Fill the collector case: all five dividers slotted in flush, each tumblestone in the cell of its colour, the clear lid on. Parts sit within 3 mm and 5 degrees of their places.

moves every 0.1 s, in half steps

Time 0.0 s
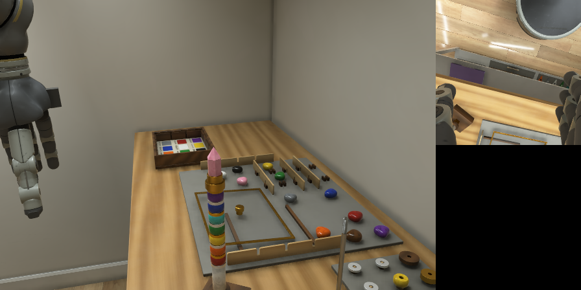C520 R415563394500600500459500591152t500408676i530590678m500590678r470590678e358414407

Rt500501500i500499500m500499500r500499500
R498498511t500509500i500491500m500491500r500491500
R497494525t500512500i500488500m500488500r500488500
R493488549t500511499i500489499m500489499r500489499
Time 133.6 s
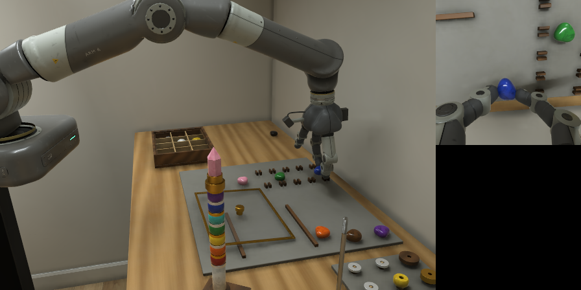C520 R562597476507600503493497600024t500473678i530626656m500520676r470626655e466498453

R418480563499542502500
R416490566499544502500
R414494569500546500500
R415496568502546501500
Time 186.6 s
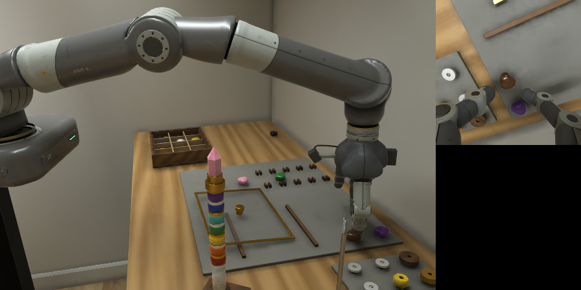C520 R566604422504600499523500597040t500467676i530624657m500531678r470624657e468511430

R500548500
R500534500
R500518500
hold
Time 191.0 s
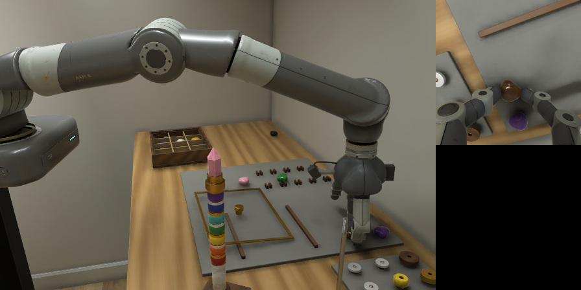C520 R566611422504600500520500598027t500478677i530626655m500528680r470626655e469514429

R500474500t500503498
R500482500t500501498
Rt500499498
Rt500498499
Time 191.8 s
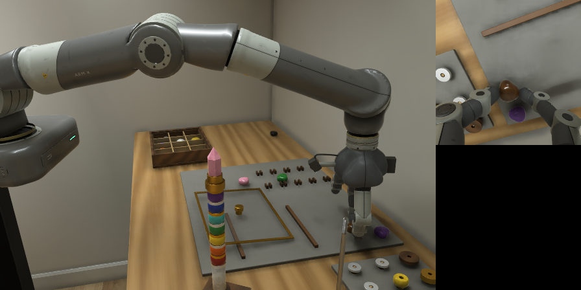C520 R566607422504600499520500598028t500474676i530626655m500526679r470626655e469512429

Rt500501501
Rt500503500
Rt500505498
Rt500506497
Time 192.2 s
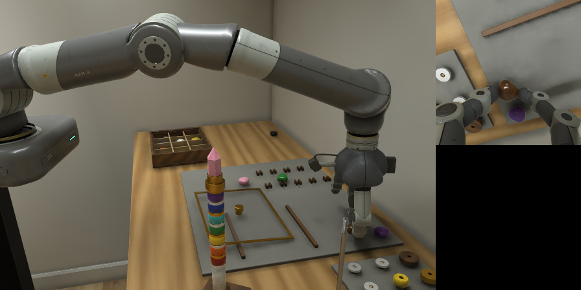C520 R566607422504600499520500598028t500474677i530626655m500525680r470626655e469512429

hold
hold
hold
R499476502
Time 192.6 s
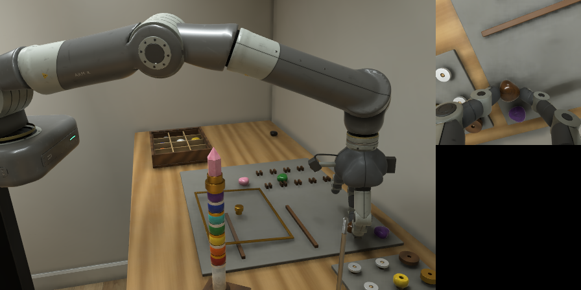C520 R566607422504600499520500598027t500476675i530626655m500526680r470626655e469512429

R493452507500502500500
R475448526500512500500
R454458546502522501500
R441468561500528500500
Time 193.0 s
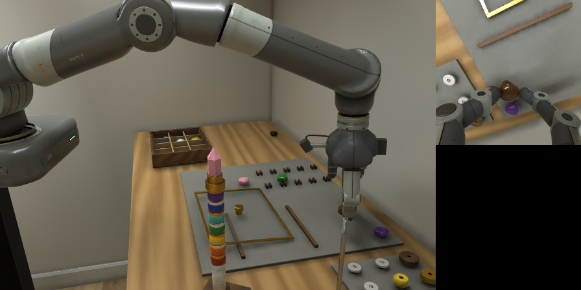C520 R561597427504600500529499596027t500476675i530626655m500526680r470626655e464498431

R430478571499532502500
R423488576501534503500
R425494577502534501500
R425496577500534500500
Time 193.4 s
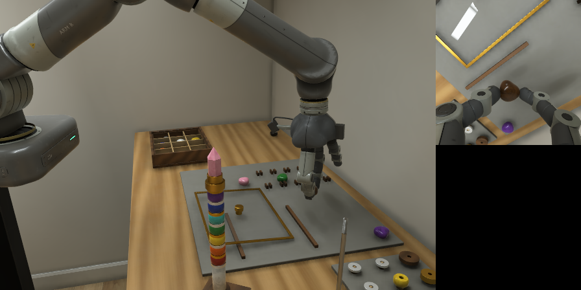C520 R547594442504600499549499587027t500476675i530626655m500526680r470626655e455478439

R424496579499536502500
R424498579501536503500
R425498577501536503500
R425496574501536503500
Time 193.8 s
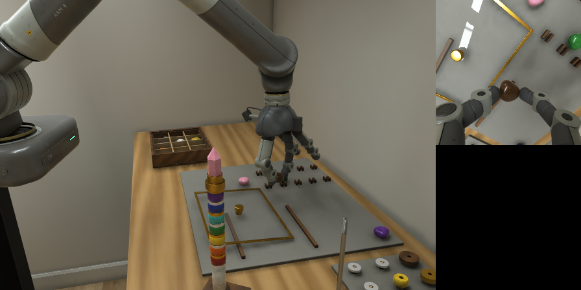C520 R528594461503600497574499567027t500476675i530626655m500526680r470626655e447467450

R425496577502534501500
R425498577500534500500
R425498577499534502500
R424496579499534502500
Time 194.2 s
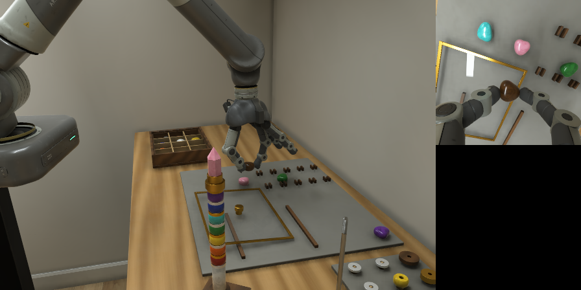C520 R513593477503600497588499548027t500476675i530626655m500526680r470626655e438460460

R425496577502536501500
R425496577502536501500
R423498576499536502500
R424498579499534502500
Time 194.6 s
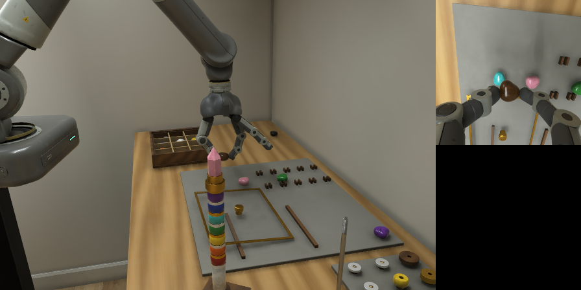C520 R496592494501600497598499522027t500476675i530626655m500526680r470626655e428455470

R425496577500534500500
R426496575500536500500
R423498576502536501500
R425498577502534501500
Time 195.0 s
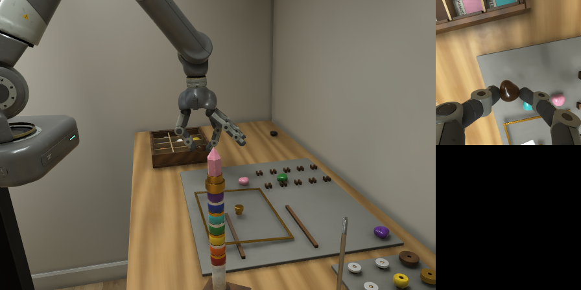C520 R479592511501600496600499494027t500476675i530626655m500526680r470626655e419452478

R425496577501534503500
R425498577499534502500
R425502577500534500500
R425508577500534500500
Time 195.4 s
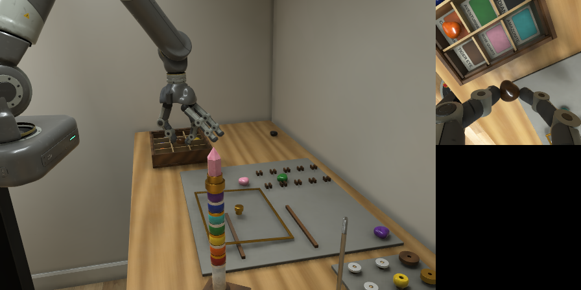C520 R460592531499600496594499465027t500476675i530626655m500526680r470626655e410452486

R427516574502534501500
R442530560502528501500
R464548538500518500500
R482552519500508500500
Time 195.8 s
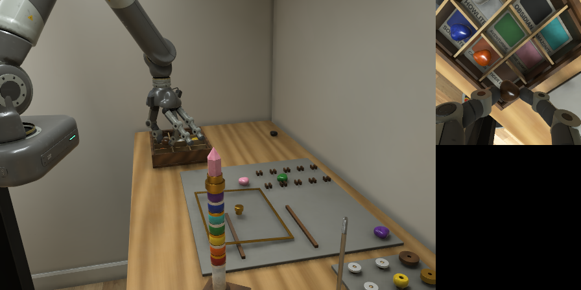C520 R448599544498600496584499446027t500476675i530626655m500526680r470626655e406456496

R494540505502502501500
R498522499
hold
R500500500501500498500t500498501
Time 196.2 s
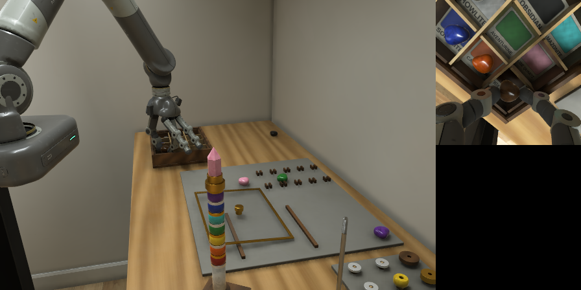C520 R447604545498600497584500445027t500476675i530626655m500526680r470626655e408459499

hold
Rt500497502
R501492498t500499501
R498476499t500501500
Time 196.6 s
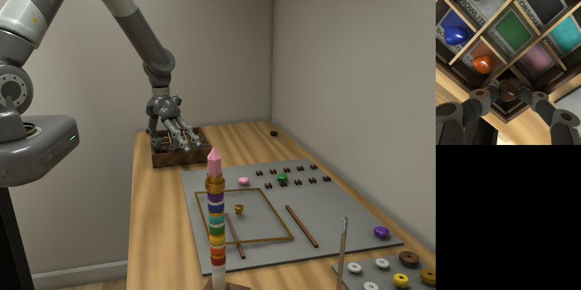C520 R447604545498600497583500445028t500473677i530626655m500525680r470626655e408458499

R498484499t500504498
R498512499t500506497
R498522499t500506497
Rt500507497
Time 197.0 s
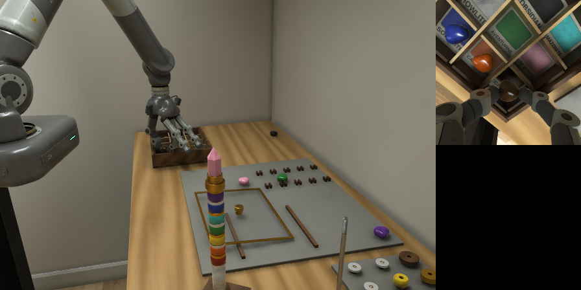C520 R446605545498600497583500445027t500475675i530626655m500525680r470626655e408459499

R498500499t500506498
Rt500505499
Rt500498501
Rt500499501m500498500
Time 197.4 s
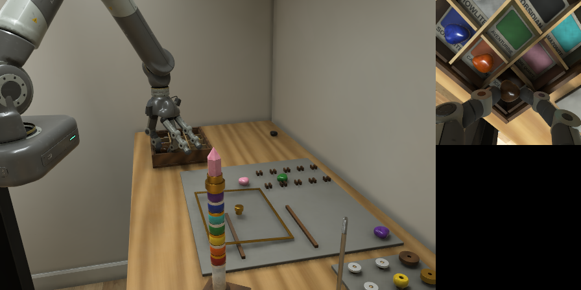C520 R446605545498600497583500445027t500477675i530626655m500527680r470626655e408459499

Rt500500499m500499500
Rt500500499m500502500
Rt500498499m500503499
Rm500503500
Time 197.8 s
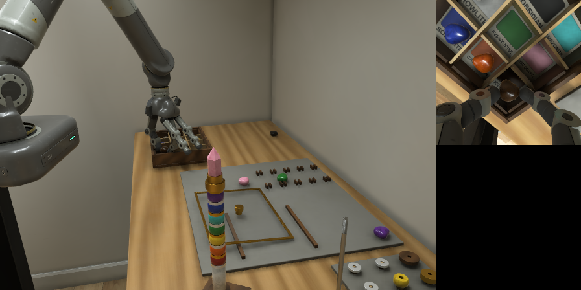C520 R446605545498600497583500445029t500475675i530626655m500528680r470626655e408459499

Rm500503500
Rt500499500
Rt500501500
Rt500501500m500502500
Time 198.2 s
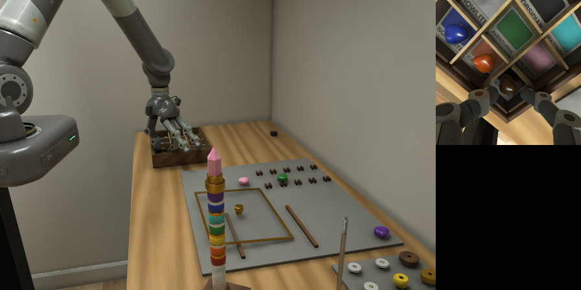C520 R446605545498600497583500445032t500474675i530626655m500529680r470626655e408459499

Rm500502500
Rm500502500
Rm500502500
hold
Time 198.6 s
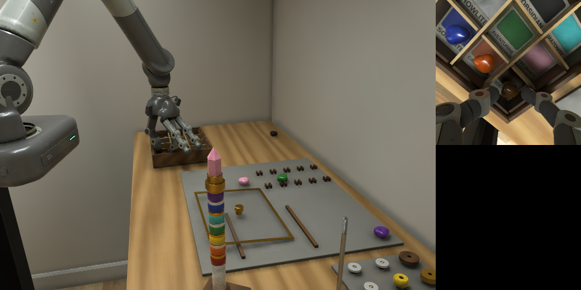C520 R446605545498600497583500445033t500474675i530626655m500530680r470626655e408459499

Rm500502501
hold
hold
hold
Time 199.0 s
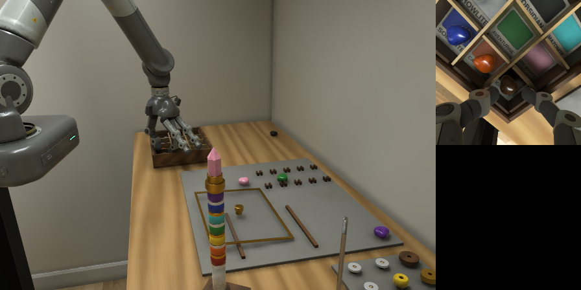C520 R446605545499600497583500445033t500474675i530626655m500531680r470626655e407459499

hold
hold
hold
Rm500501500
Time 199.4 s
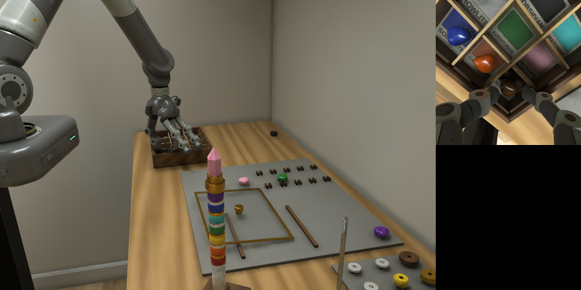C520 R446605545499600497583499445033t500474675i530626655m500531680r470626655e407459499

hold
hold
hold
hold
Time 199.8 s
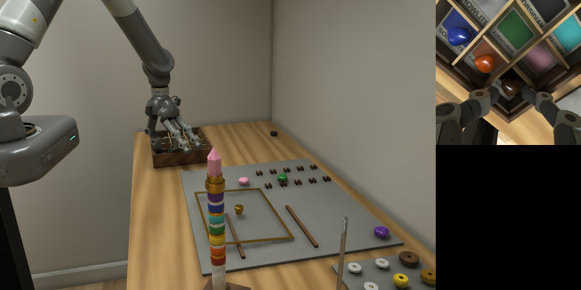C520 R446605545499600497583499445034t500474675i530626655m500531680r470626655e407459499

Rm500500499
Rm500499500
hold
hold
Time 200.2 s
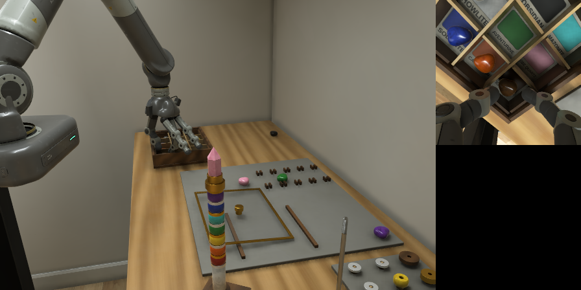C520 R446605545498600497583500445033t500474675i530626655m500531680r470626655e408459499

hold
hold
hold
hold
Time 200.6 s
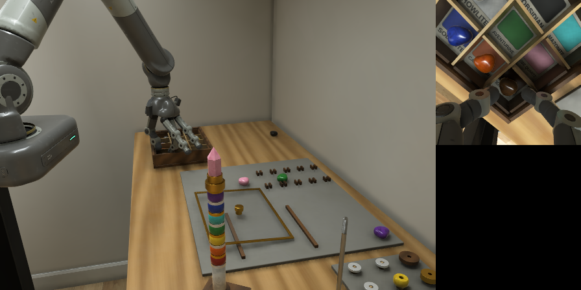C520 R446605545498600497583500445033t500474675i530626655m500530680r470626655e408459499

hold
hold
R506476495500498500500
R516454487500494500500
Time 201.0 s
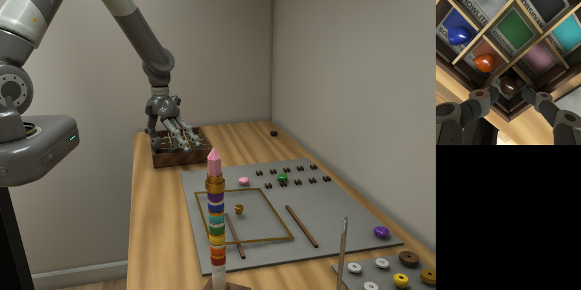C520 R446604545498600497584500445033t500474675i530626655m500530680r470626655e407458498

R538454466497482501500t500498501i500499501m500499499r500499501
R560466444496470502500m500498499
R572480438496464502500t500498501m500497499
R574488435494462501500i500499501m500498499r500499501
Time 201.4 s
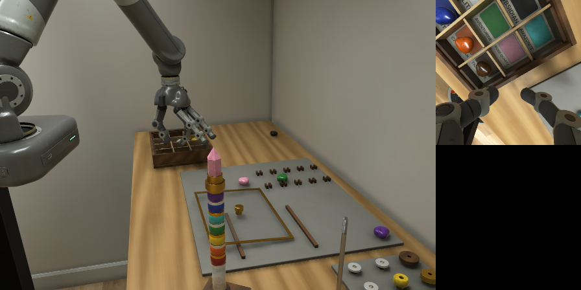C520 R459595534499600495593499464032t500473675i530626656m500529679r470626656e411454490

R573496433496462499500m500498499
R573500433496464499500t500499500
R573500433496464499500
R574500435496464499500t500499500
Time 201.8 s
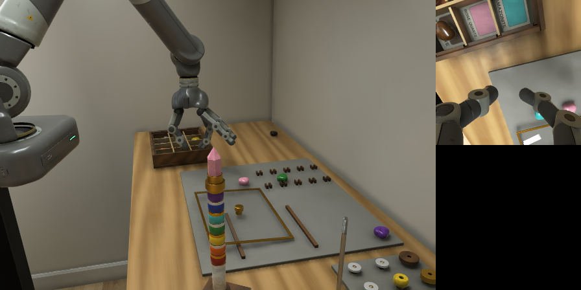C520 R475594519501600492600499492031t500472676i530625656m500527678r470625657e419455483

R574500435496464499500
R571502435497464498500
R571500435497464498500
R573500433495464497500
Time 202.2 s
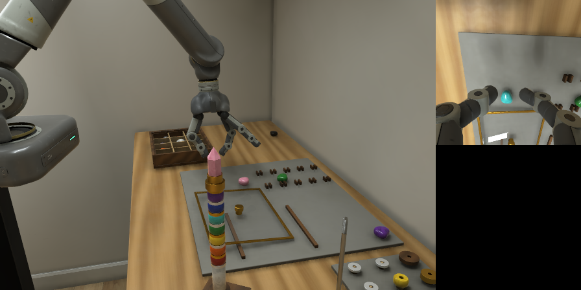C520 R491594504504599490598498521032t500472676i530625656m500527678r470625657e427457477

R574500435495464497500
R571502435497462498500
R573500433498462496500
R573500433498464496500
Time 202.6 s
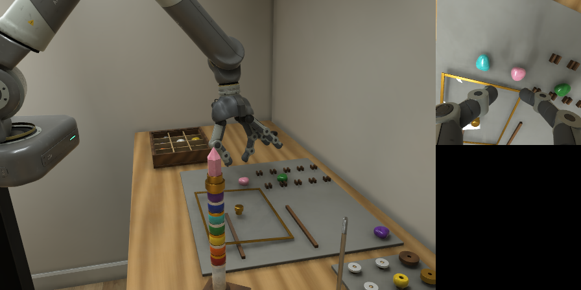C520 R506595491508599489589498545032t500472676i530625656m500527678r470625657e434459469

R573500433498464496500
R571500435498464496500
R573500433498464496500
R573500433499464494500
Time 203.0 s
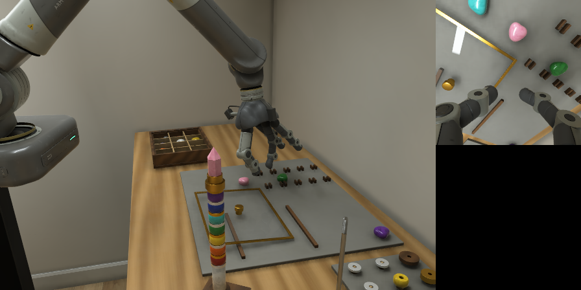C520 R524595474514599490570497571032t500472676i530625657m500527678r470625657e442463460

R573502433499464494500
R573500433499464494500
R573500433499462494500
R573500433499462494500
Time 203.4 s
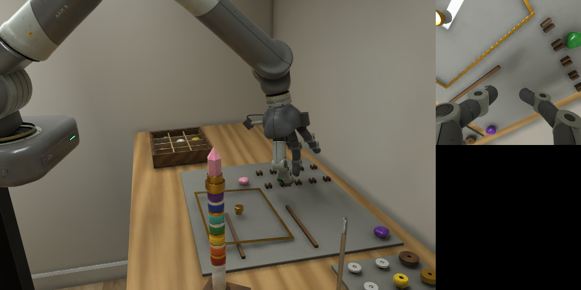C520 R541595460520598494547496588032t500472676i530625657m500527678r470625657e449469447

R573500433499464494500
R573500433499464494500
R573502433501464496500
R573502433501464496500
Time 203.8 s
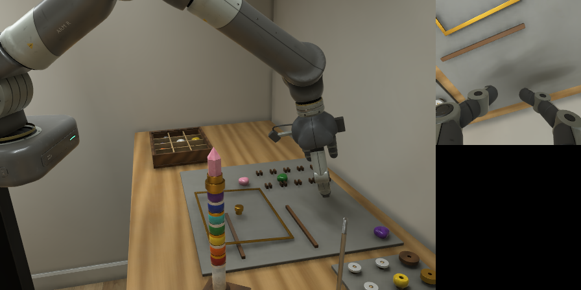C520 R557595445523597500520495598032t500472676i530625657m500527678r470625657e456480434

R574502432502462494500
R571504435502464494500
R566508439501468496500
R562512445501470496500
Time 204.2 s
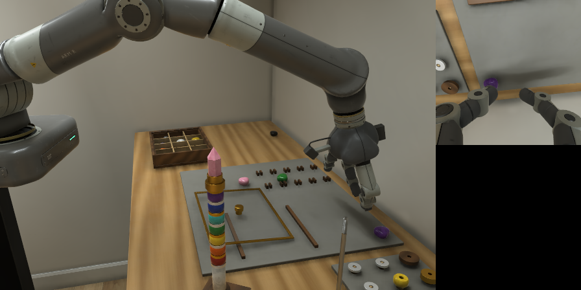C520 R573596430525597508493494600032t500472676i530625657m500527678r470625657e463497423

R548516458501476496500
R533522469501484496500
R519518484501490496500
hold
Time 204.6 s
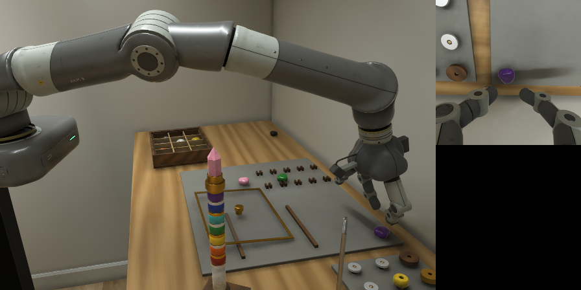C520 R581600423525596512478493597032t500472676i530625657m500527678r470625657e467513421

hold
R500498500
hold
Rt500499500
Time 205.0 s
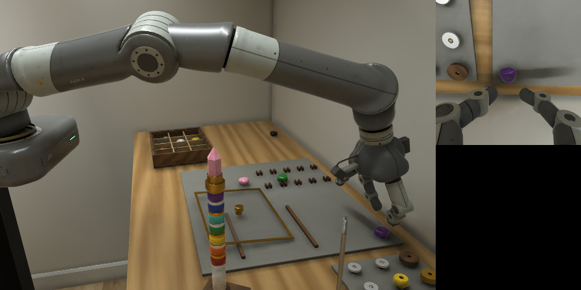C520 R581600423526596512478494597032t500472676i530625657m500527678r470625657e467512421

R500506500500504500500t500492500m500508500
R499514497503510502500
R499530497504512501500t500493500
R499548497503510499500
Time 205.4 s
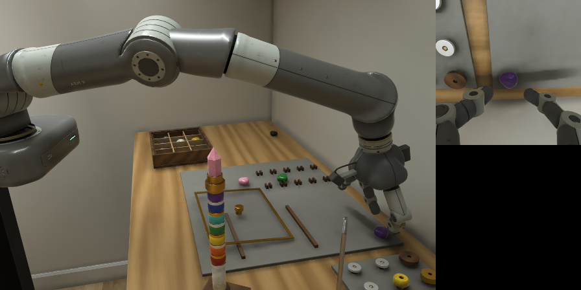C520 R581605422526596512485492599047t500464676i530625657m500534678r470625657e467514421

R500548500
R502538501
R500522500
R498508499
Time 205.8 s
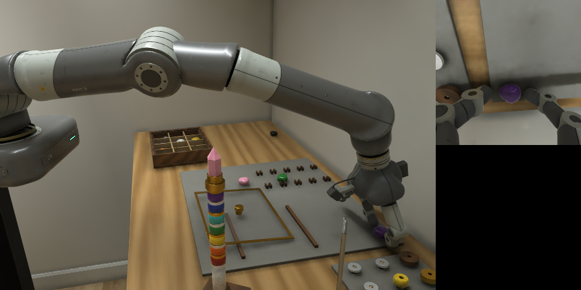C520 R581612423526596512486491599048t500463676i530625657m500535678r470625657e468519421

hold
hold
Rt500508500i500501499m500496501r500501499
Rm500491498
Rt500508500
